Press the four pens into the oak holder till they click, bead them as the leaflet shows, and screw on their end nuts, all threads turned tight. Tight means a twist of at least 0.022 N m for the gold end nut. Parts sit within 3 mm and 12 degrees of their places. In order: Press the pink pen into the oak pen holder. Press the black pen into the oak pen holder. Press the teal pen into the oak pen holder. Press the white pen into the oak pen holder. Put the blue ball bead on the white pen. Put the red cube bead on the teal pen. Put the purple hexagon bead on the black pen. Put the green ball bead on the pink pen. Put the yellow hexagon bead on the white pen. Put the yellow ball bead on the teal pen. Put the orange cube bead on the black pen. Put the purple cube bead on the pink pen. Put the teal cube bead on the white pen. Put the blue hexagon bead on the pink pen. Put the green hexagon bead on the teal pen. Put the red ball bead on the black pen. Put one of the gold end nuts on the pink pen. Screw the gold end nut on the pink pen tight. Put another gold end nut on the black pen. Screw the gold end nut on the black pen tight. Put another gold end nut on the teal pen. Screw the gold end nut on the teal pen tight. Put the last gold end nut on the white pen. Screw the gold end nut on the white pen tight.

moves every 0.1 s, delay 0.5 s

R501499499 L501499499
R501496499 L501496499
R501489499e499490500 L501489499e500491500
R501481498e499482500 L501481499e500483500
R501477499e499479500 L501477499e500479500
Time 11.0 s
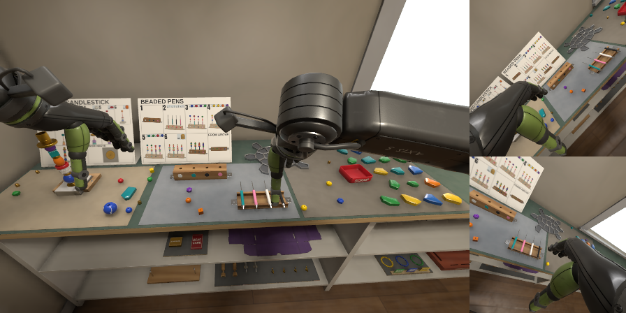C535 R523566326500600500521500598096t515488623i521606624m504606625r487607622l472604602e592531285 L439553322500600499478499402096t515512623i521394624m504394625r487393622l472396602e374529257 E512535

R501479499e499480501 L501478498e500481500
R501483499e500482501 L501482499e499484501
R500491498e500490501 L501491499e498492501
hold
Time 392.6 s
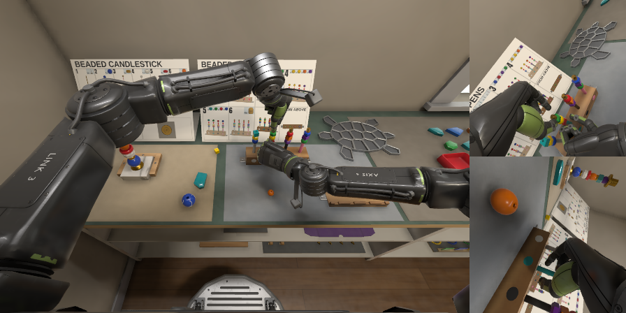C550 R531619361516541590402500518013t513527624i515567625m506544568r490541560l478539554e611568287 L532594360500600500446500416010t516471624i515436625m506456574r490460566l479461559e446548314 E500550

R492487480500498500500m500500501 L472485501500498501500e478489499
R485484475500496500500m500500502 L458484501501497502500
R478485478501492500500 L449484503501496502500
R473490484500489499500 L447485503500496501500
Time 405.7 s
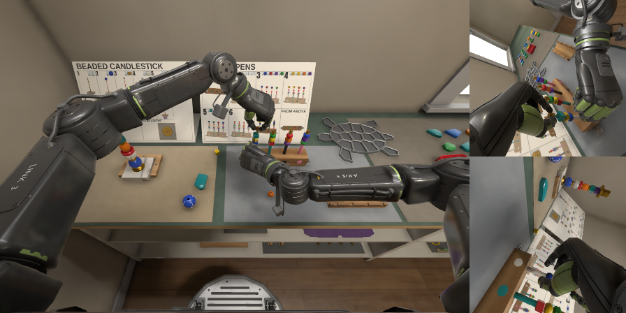C550 R516616354516541590402500518011t515528625i515565626m506543574r490541566l478540559e603571293 L518597361504597525402500517001t516465624i516442626m507457567r490459560l479460554e432556313 E500550

R500502506 L499498497
R501503509e497497503 L499498497
R502504511
R502503511
R501503508
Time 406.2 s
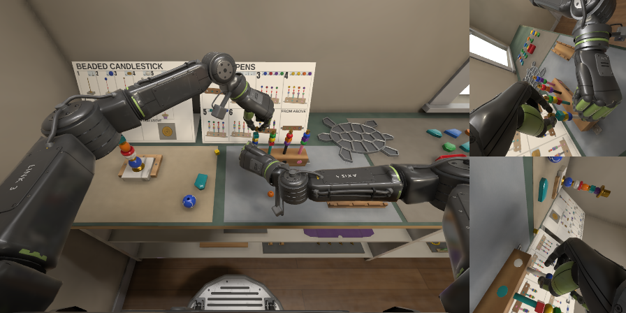C550 R516616354516541590402500518011t515528625i515565626m506543574r490541566l478540559e603571293 L518598361504597525402500517001t516465624i516442626m507457567r490459560l479460554e432556313 E500550

R500502506
R500501503
hold
hold
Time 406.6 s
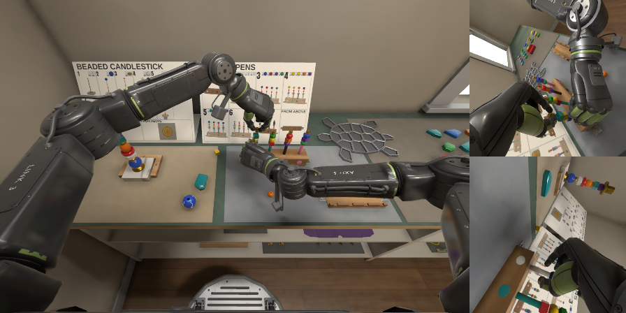C550 R517618358516541590402500518011t515528625i515565626m506543574r490541566l478540559e602571294 L518598360504597525402500517001t516465624i516442626m507457567r490459560l479460554e431556313 E500550

R499499499
hold
Rt500506500i500495500
hold
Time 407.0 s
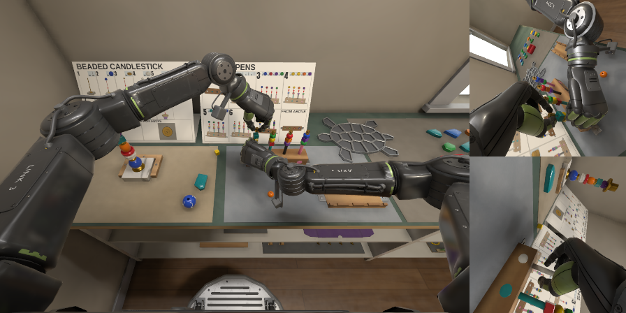C551 R517619361516541590402500518011t515528625i515565626m506543574r490541566l478540559e601571294 L518598360504597525402500517001t516465624i516442626m507457567r490459560l479460554e431556313 E500550

Ri500494500
Rt500505500i501494500
Rt500505500i501494500
Rt500505500i501494500
Rt500502499i500497499
Rt501513495i502486494m500500498r500500499l501500499
Rt503524490i505476489m500500497r500500497l501500497
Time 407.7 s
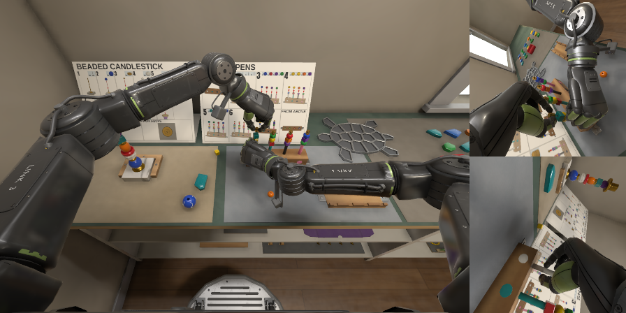C551 R517619361516541590402500518004t515533625i515561626m506544574r490541566l478540559e601571294 L518598360504597525402500517001t516465624i516442626m507457567r490459560l479460554e431556313 E500550

Rt504530486i506469484
Ri506471485m500500497r500500497
Ri506471485m500500497r500500497l500500498
Rm500500497l500500498
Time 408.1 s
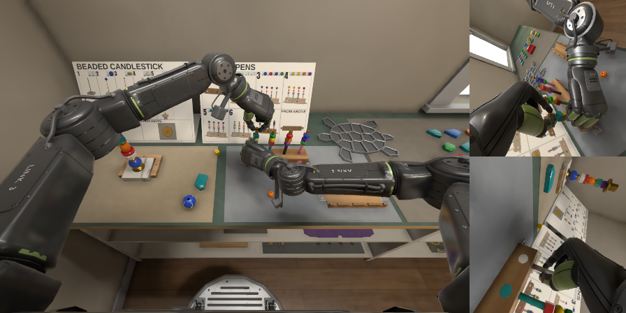C550 R517619361516541590402500518000t515536625i516558627m506544574r490541566l478540559e601571294 L518598360504597525402500517001t516465624i516442626m507457567r490459560l479460554e431556313 E500550

Rm500500497r500500497l500500498
Rm500500497r500500497l500501498
hold
R499496499m500500497r499501497l500501498
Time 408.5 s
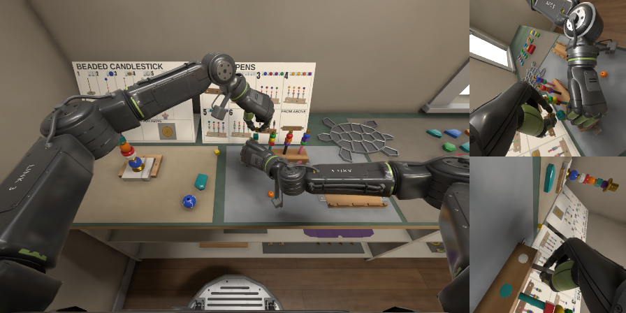C551 R517619361516541590402500518000t515538624i516556625m506544571r490541563l479540557e601571294 L518598360504597525402500517001t516465624i516442626m507457567r490459560l479460554e431556313 E500550

R500495498
R500497498
R499501498i506470484m500501498r500501499l500501499
R499504498
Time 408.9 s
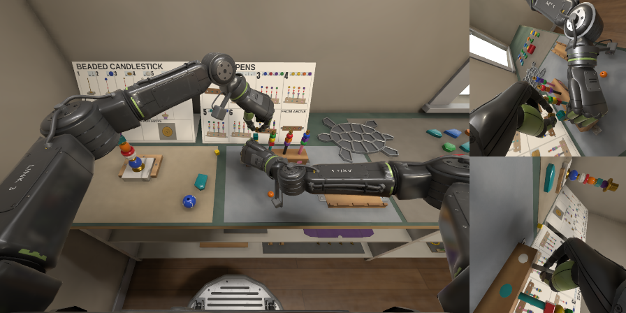C551 R517619361516541590402500518000t515538624i516556625m506544567r491540559l479540554e601571294 L518598360504597525402500517001t516465624i516442626m507457567r490459560l479460554e431556313 E500550

R500506498
R500507498
R500508498
R500510498
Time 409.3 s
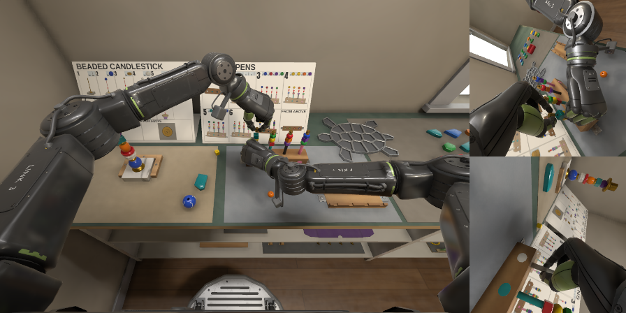C551 R517618361516541590402500518000t516538624i516556625m506544565r490541557l478541552e602571294 L518598360504597525402500517001t516465624i516442626m507457567r490459560l479460554e431556312 E500550

R500512498
R500513498
hold
hold
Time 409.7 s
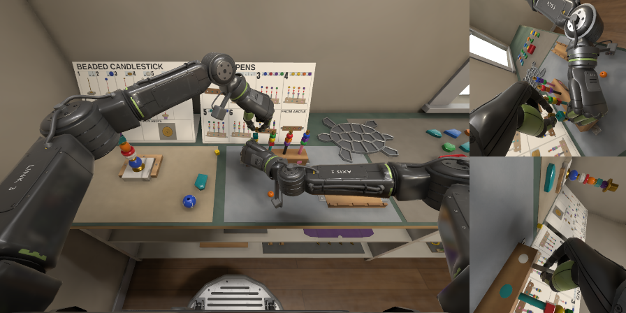C550 R517619362516540590402500518000t514539624i516556625m506545563r490542556l478542551e601572294 L518598361504597526402500517001t516465624i516442626m507457567r490459560l479460554e431556313 E500550

R499510496
R499509496
R499507496
hold
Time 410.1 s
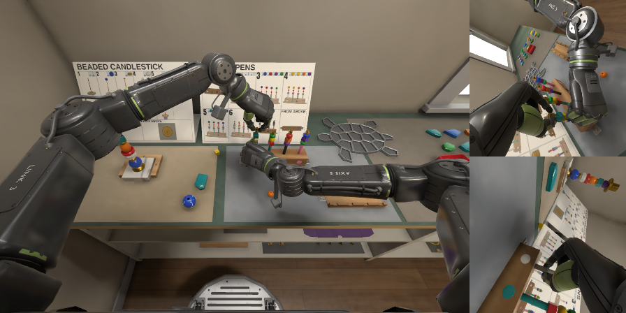C550 R517620362516539591402499518000t511539623i516556625m506545563r490542556l478542551e601574294 L518598361504597525402500517001t516465624i516442626m507457567r490459560l479460554e431556313 E500550

R499507496
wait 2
L499500499
R499506496 L499502499
R499505496 L498503500
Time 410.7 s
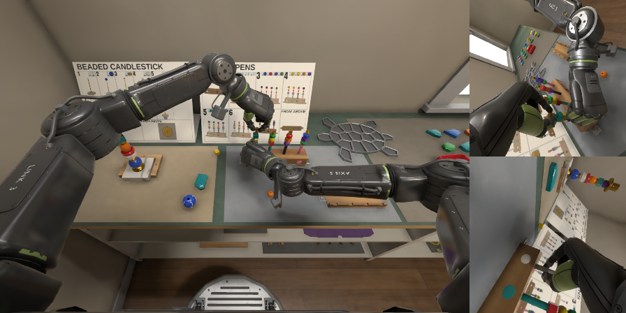C550 R517620362517539590402499518000t511539623i516555625m506545563r490542556l478542551e601574294 L518598361504597525402500517001t516465624i516442626m507457567r490459560l479460554e431556313 E500550

R499505496 L498502500
hold
R499505496
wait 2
R499504496
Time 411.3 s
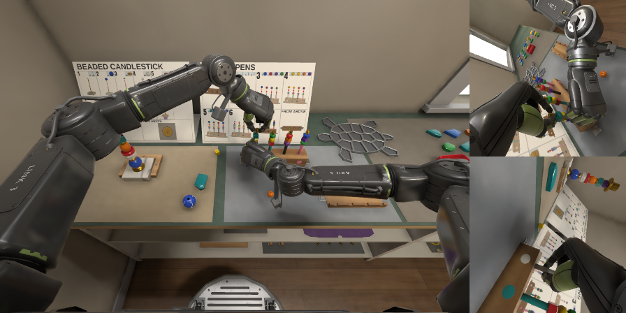C550 R517620362517540590402499518000t512539623i516555625m506545563r490542556l478542551e601573294 L518599361504597525402500517001t516465624i516442626m507457567r490459560l479460554e431556313 E500550

Rt506528487m500500499r500501499 L500500498
R499505496 L500502498
L499504498
L499504499500502500500
L499502499500509500500
L499499499500499500500
hold
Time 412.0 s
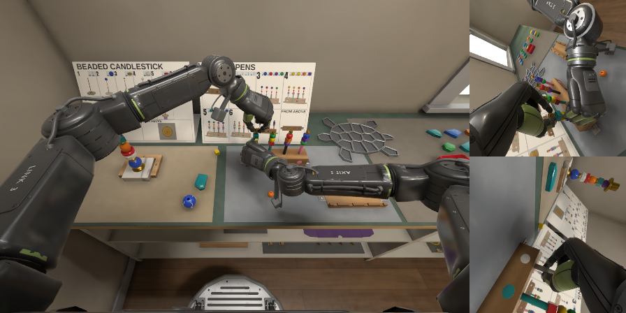C550 R517620362517540590402499518000t512539623i516555625m506545563r490542556l478542551e601573294 L518599361504597525402500517001t516465624i516442626m507457567r490459560l479460554e431557313 E500550

hold
L499499499
hold
hold
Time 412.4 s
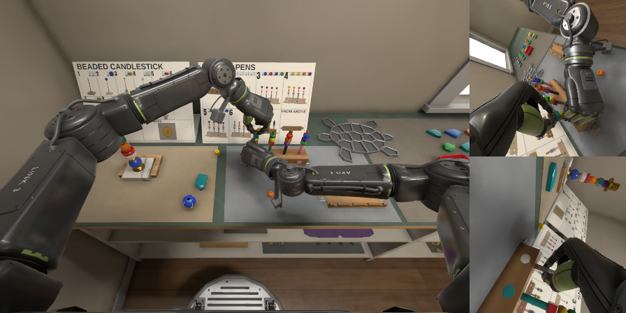C550 R517620362517540590402499518000t512539623i516555625m506545563r490543556l478542551e601573294 L518601360506597525403500523001t516466624i516443626m507457567r490459560l479460554e432558313 E500550

L499499499500508500500
L498499499500516500500
L499499499500519500500t499496499i500505498r500500501l500500501
L499499499500519500500
L498499499500519500500
L498499499500518500500
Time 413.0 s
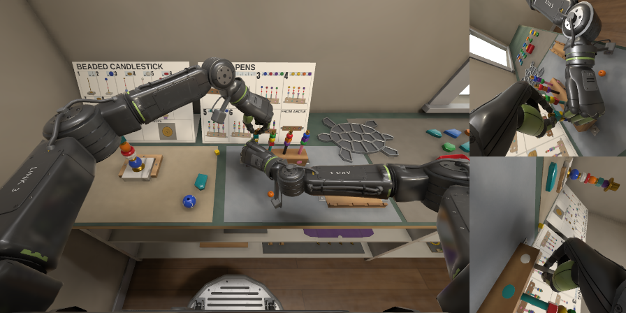C550 R517620362517540590402499518000t512539623i516555625m506545563r490543556l478542551e601573294 L518600360504597525402500518001t516466624i516443626m507457567r490459560l479460554e431558313 E500550

L499499499500511500500
hold
hold
Lt500496499i500503499
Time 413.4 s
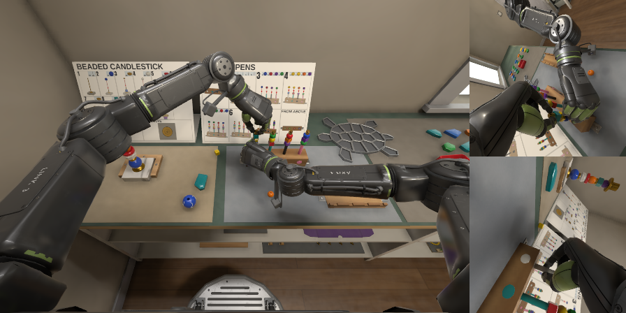C550 R517620362517540590402499518000t512539623i516555625m506545563r490543556l478542551e601573294 L517600360511597523410500543001t516466624i516443625m507457567r490459560l478460555e436559313 E500550

Lt500499500i500501500
Lt500501500i500499500
Lt500503500i500497500
Rt505527487 Lt500505500i499495500
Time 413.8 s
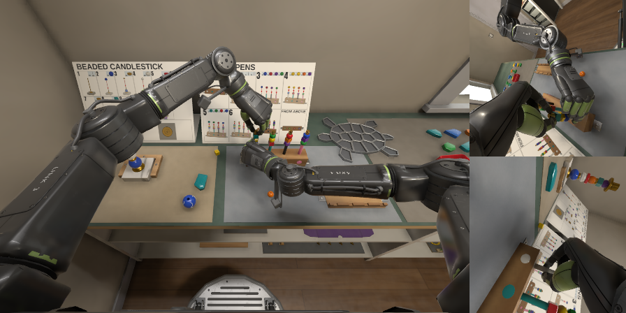C550 R517620362517540590402499518000t512539623i516555625m506545563r490543556l478542551e601573294 L517600360515597521418500557001t515466624i516443625m507456568r490459561l478460555e441559313 E500550

Lt500504500
Lt500501500i499496500m500500502r500500502l500500501
Lm500501503r500501503l500501502
L499499499500499500500i500498500m500500505l501501503
L499499499500494499500r500501503
L499499499499489499500
L499499499499485499500m499500502r500500502l500500502e486499499
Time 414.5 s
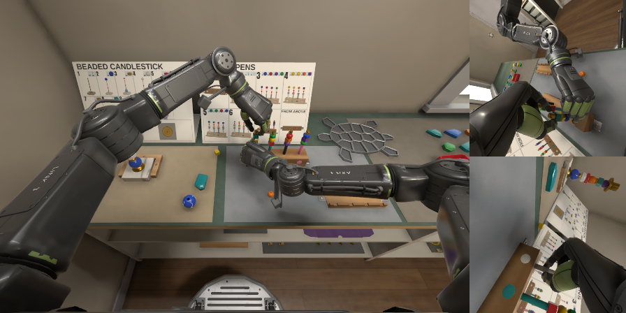C550 R517620362517540590402499518000t511539623i516556625m506545563r490543556l478542551e601573294 L517600360515597521418500557008t515471624i515439625m507456568r490459561l478460555e441559313 E500550

L499499499499482498500
L499499499498481497500
L499500499498482498500
L500499499498482498500
